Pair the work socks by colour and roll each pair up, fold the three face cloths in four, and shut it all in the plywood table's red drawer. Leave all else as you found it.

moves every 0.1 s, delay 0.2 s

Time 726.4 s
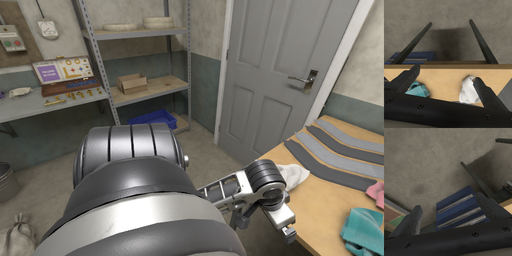C535 R582622192527595516473492596110e565545115 L556621312537592513468500595110e474607300 E571534

R486500522513512515500e500505501
R485497525515514517500e499506501
R486494529516516519500e501506502
R488490532518518520500e500506501
R491485534520521522500e499506502
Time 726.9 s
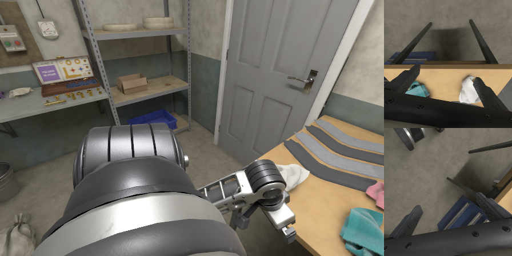C535 R575622203506594535500465594110e566547116 L556621312537592513468500595110e474607300 E571534

R496479536521524524500e499506501
R502474538522526526500e500507502
R509469539523527528500e500508501
R517464538525529530500e500509502
R527461535527532532500e499511502
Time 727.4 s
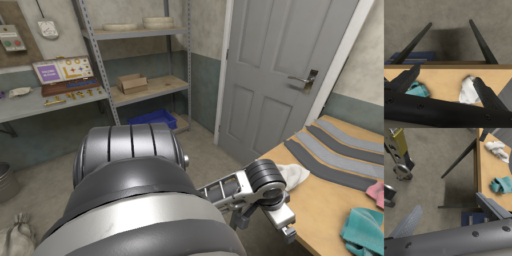C535 R573611223490572569557447563110e566550117 L556621312537592513468500595110e474607300 E571534

R537459531528534533500e498515503
R544463525529535533500
R547472518529535531500
R545485511527534526500
R539496505525532522500e492536512
